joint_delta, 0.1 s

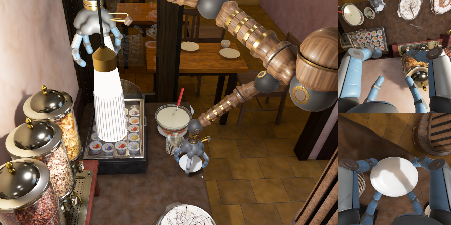R joints -15 51 -107 36 77 -50 -62, 588 146 65, 0 0 -100, -56 83 0, 129, tips 0 -76 179, 75 -1 179, -1 73 179, -73 0 179. L joints -9 104 78 77 -99 -104 -69, 701 584 848, 3 0 -100, -100 -2 -3, 104, tips 0 62 179, 62 0 178, 0 -62 178, -62 0 178. Torso joints 713. Camera -150 1010 1372, 57 -52 -64, -65 -76 4

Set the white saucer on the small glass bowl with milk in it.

R488495508479504505490486t500502500i498500500m500498500r502500500 L500500500500500500501501t500500500i500500500m500500500r500500500
